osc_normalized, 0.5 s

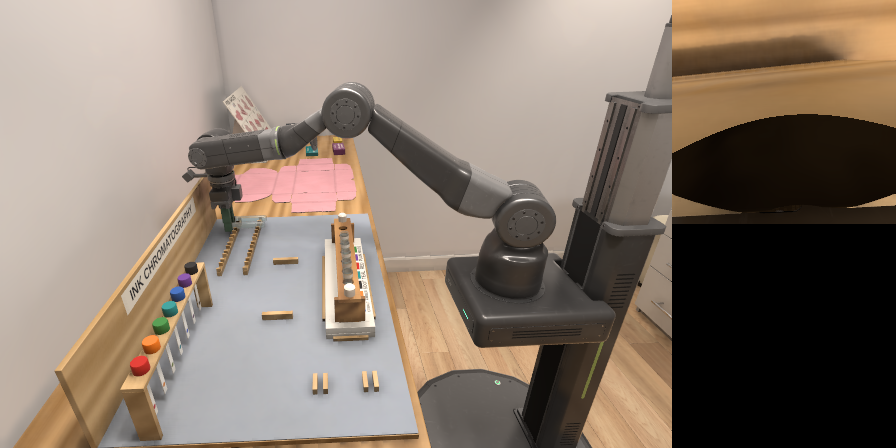R 753 -220 37, 0 0 -100, -1 -100 0, 18. Base. Camera 479 782 539, -2 -89 -46, -100 3 -3

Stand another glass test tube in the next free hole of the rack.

[-0.067, 0.044, 0.229, 0.017, -0.083, 0.001, 1.00, 0.000, 0.000, 0.000]
